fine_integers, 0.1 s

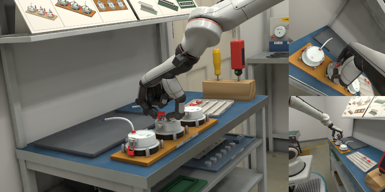R 520 217 67, 8 -9 -99, 98 20 6, 15, tips 24 41 155, 24 92 157, 9 62 105, -14 57 94, -31 56 84. Base. Camera -223 966 372, 72 -66 -22, -69 -72 -9
51988,21674,6652,19195,23328,-289,1450,2406,4095,15490,2437,9169,15660,931,6181,10474,-1402,5689,9358,-3072,5560,8420,0,0,0

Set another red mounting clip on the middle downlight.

52042,21560,7138,19093,23415,-298,1390,2408,4242,15492,2432,9001,15657,928,6194,10500,-1409,5644,9362,-3038,5611,8431,-8,10,-1
